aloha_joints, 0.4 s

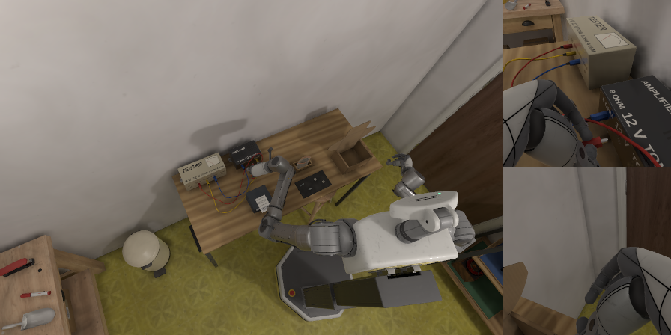R joints -6 41 -26 132 -13 -75 119, 523 -330 202, 59 34 -73, 50 -87 0, 9, tips 17 33 123, 18 69 124, 7 47 80, -11 43 71. L joints 15 24 -23 90 -13 -97 144, 611 413 63, 52 6 -85, 33 -93 13, 0, tips 18 -38 122, 20 -59 123, 7 -49 67, -11 -46 60. Torso joints 894. Base. Camera -83 554 1521, 43 -8 -90, -11 -99 4
[0.256, 0.419, -0.404, 1.577, -0.227, -1.688, 2.508, 0.00, 0.018, -0.038, 0.122, 0.020, -0.059, 0.123, 0.007, -0.049, 0.067, -0.011, -0.046, 0.060, -0.099, 0.722, -0.447, 2.307, -0.220, -1.314, 2.070, 0.09, 0.017, 0.033, 0.123, 0.018, 0.069, 0.124, 0.007, 0.047, 0.080, -0.011, 0.043, 0.071, 0.894, 0.000, 0.000, 0.000]

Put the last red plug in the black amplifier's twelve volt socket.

[0.270, 0.408, -0.413, 1.474, -0.225, -1.609, 2.541, 0.00, 0.020, -0.060, 0.113, 0.024, -0.040, 0.111, 0.007, -0.048, 0.068, -0.011, -0.046, 0.060, -0.099, 0.722, -0.447, 2.307, -0.220, -1.313, 2.070, 0.08, 0.017, 0.032, 0.123, 0.018, 0.069, 0.123, 0.007, 0.047, 0.079, -0.011, 0.044, 0.070, 0.894, 0.000, 0.000, 0.000]
